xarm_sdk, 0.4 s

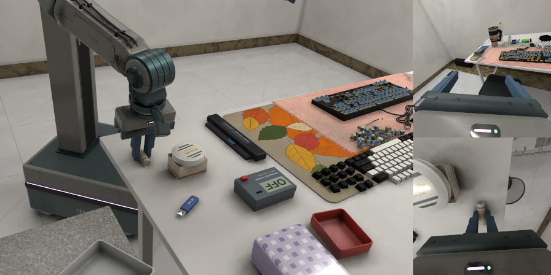R 441 -645 765, -15 15 -98, -71 -70 0, 16. L 696 246 974, 93 -23 -29, -32 -90 -29, 110. Camera 706 -1292 1241, -16 84 -52, 97 24 8
right.set_servo_cartesian([440.9, -645.2, 765.2, 180.0, 12.1, -45.5])
right.set_gripper_position(122)
left.set_servo_cartesian([695.7, 245.8, 973.9, -135.2, -65.6, -61.6])
left.set_gripper_position(850)

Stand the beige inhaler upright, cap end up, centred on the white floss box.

right.set_servo_cartesian([438.7, -645.2, 800.4, 180.5, 3.1, -44.8])
right.set_gripper_position(92)
left.set_servo_cartesian([695.7, 245.9, 973.9, -135.1, -65.7, -61.7])
